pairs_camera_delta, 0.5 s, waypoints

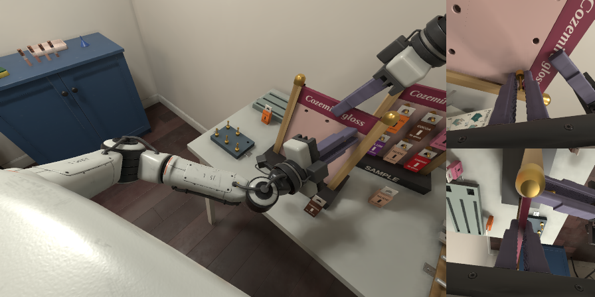R 274 -94 462, -30 36 88, -71 53 -46, 9. L 295 -29 461, 85 -48 24, -36 -84 -41, 13. Base. Head 28 49. Camera 557, 0 -66 -75

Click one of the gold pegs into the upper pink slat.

R: position x=-6 y=+3 z=-2 rotation rx=-0.3 ry=+0.0 rz=+0.2 grip=-9 | L: position x=-6 y=+2 z=+0 rotation rx=+0.1 ry=-0.6 rz=-0.2 grip=-12 | base forward=+0 left=+0 turn_left=+0.0
